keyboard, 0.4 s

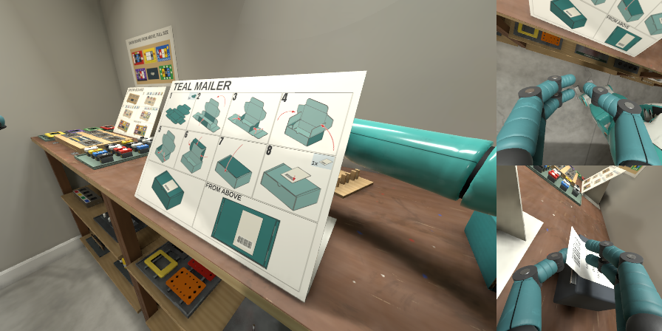R -11 145 512, -67 31 67, 40 -61 68, 18, tips 0 -19 145, 12 17 147, -12 16 147. L -251 20 170, 34 92 20, 89 -24 -38, 10, tips 0 14 145, 12 -13 147, -12 -13 147. Base. Head 0 22. Camera 1080, 0 37 93, 100 0 0

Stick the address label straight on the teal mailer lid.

R> d2 r3 w2 k5 e2 j5 x14 thumb 0 5 1 index 0 -6 0 middle 0 -7 0
